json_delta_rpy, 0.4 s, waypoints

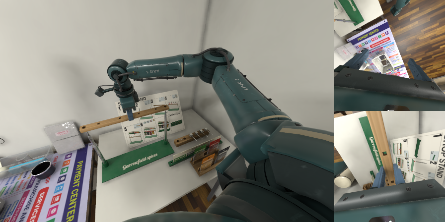R 525 -141 294, 15 -2 -99, 97 -17 15, 23. L 337 318 553, 0 0 -100, -68 73 1, 110. Base. Head -35 35. Camera 102 -50 604, 67 -46 -58, -57 -82 0

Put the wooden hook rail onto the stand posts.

{"right": {"position": {"x": -4.7, "y": 1.9, "z": -41.2}, "grip": 0.01}, "left": {"position": {"x": 0.0, "y": 0.4, "z": -0.3}}, "head": {"pan": 0.1, "tilt": -0.1}}
